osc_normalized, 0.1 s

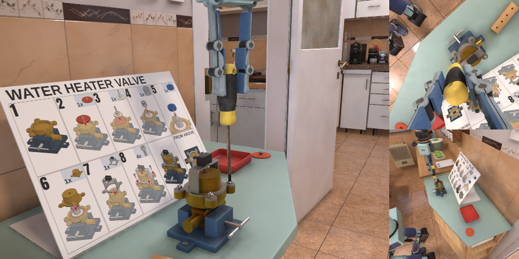R 433 200 1106, 0 0 -100, 54 84 0, 33. Base. Camera 239 718 1157, 44 -87 -23, -90 -44 -3

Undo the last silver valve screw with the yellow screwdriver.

[0.000, -0.002, 0.025, 0.001, -0.001, 0.060, 0.66, 0.000, 0.000, 0.000]
